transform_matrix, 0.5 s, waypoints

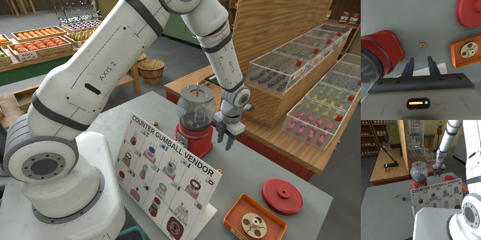R 578 50 179, 0 0 -100, 13 -99 0, 35. Base. Camera 191 -361 722, 34 70 -63, 91 -42 2
matrix: 0.991 0.130 -0.002 0.578 0.130 -0.991 0.000 0.050 -0.002 0.000 -1.000 0.179; gripper: 0.035
base: 0.000 0.000 0.000

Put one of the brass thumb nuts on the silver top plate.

matrix: 0.997 0.075 -0.003 0.579 0.075 -0.997 0.004 0.041 -0.003 -0.004 -1.000 0.015
